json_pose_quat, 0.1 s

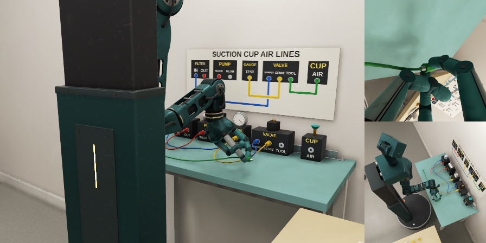R 284 -176 51, 3 -69 -73, -6 -73 68, 23, tips 0 30 106, 13 8 150, -13 7 150. Base. Camera -672 -518 376, 84 50 -20, 51 -86 0
{"arm": {"position": [0.284, -0.176, 0.051], "rotation": [0.369, 0.929, -0.021, 0.027], "gripper": 0.023, "thumb": [0.000, 0.030, 0.106], "index": [0.013, 0.008, 0.150], "middle": [-0.013, 0.007, 0.150]}, "base": [0.000, 0.000, 0.000]}

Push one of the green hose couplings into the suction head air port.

{"arm": {"position": [0.309, -0.198, 0.071], "rotation": [0.383, 0.918, 0.066, 0.080], "gripper": 0.009, "index": [-0.004, -0.002, 0.139], "middle": [0.004, -0.002, 0.139]}}
